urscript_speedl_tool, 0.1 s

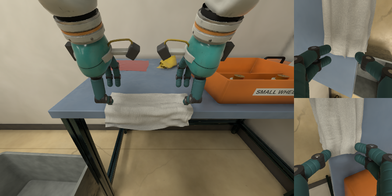R 103 141 261, 1 91 41, 1 -41 91, 42, tips 0 -30 146, 12 29 147, -12 29 147. L -97 140 261, 0 91 42, -1 42 -91, 42, tips 0 30 146, 12 -29 146, -12 -29 147. Base. Head 0 32. Camera 199, 0 53 85, 100 0 0

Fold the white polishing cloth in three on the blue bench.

speedl(in_tool([-0.001, 0.028, 0.017, 0.43, 0.00, 0.00]), a=5) # right
rq_move(169) # right
set_thumb([0.000, 0.000, 0.000]) # right
set_index([0.000, 0.000, 0.000]) # right
set_middle([0.000, 0.000, 0.000]) # right
speedl(in_tool([0.002, -0.027, 0.021, -0.47, 0.00, 0.01]), a=5) # left
rq_move(169) # left
set_thumb([0.000, 0.000, 0.000]) # left
set_index([0.000, 0.000, 0.000]) # left
set_middle([0.000, 0.000, 0.000]) # left
set_base([0.000, 0.000, 0.00])
set_head([0.00, 0.00])
